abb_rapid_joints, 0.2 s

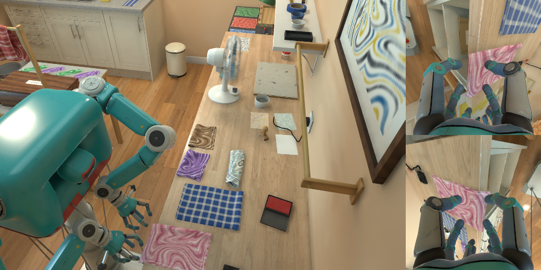R joints 17 29 -69 128 -8 -85 -63, 308 -86 973, 60 18 -78, -67 66 -35, 55, tips 0 -34 123, 34 0 123, 0 34 123, -34 0 123. L joints 80 3 -122 118 30 -91 25, 280 46 959, 62 -2 -78, 48 80 36, 55, tips 0 34 123, 34 0 123, 0 -34 123, -34 0 123. Torso joints 650. Base. Camera 692 -466 2011, -21 69 -69, 96 29 -1
T_ROB_R: MoveAbsJ [16.6,29.2,-69.0,127.8,-8.3,-85.4,-63.1], vmax, fine, tool0;
T_ROB_R: g_MoveTo 55.2;
T_ROB_R: Set_thumb [0.0,-34.4,122.9];
T_ROB_R: Set_index [34.4,0.0,123.5];
T_ROB_R: Set_middle [0.0,34.1,123.2];
T_ROB_R: Set_ring [-34.1,0.0,123.3];
T_ROB_L: MoveAbsJ [80.3,3.2,-122.2,118.1,29.6,-91.3,24.6], vmax, fine, tool0;
T_ROB_L: g_MoveTo 54.9;
T_ROB_L: Set_thumb [0.0,34.2,123.0];
T_ROB_L: Set_index [33.9,0.0,123.1];
T_ROB_L: Set_middle [0.0,-34.1,123.0];
T_ROB_L: Set_ring [-33.9,0.0,123.3];
Set_torso [649.9];
Set_base [0.0,0.0,0.0];

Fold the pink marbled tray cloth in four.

T_ROB_R: MoveAbsJ [14.1,28.3,-72.9,125.4,-16.7,-83.6,-60.8], vmax, fine, tool0;
T_ROB_R: g_MoveTo 54.9;
T_ROB_R: Set_thumb [0.0,-34.5,122.9];
T_ROB_R: Set_index [34.5,0.0,123.4];
T_ROB_R: Set_middle [0.0,34.2,123.1];
T_ROB_R: Set_ring [-34.2,0.0,123.2];
T_ROB_L: MoveAbsJ [80.1,-0.1,-126.5,116.4,27.7,-92.9,24.6], vmax, fine, tool0;
T_ROB_L: g_MoveTo 55.1;
T_ROB_L: Set_thumb [0.0,34.3,123.0];
T_ROB_L: Set_middle [0.0,-34.2,122.9];
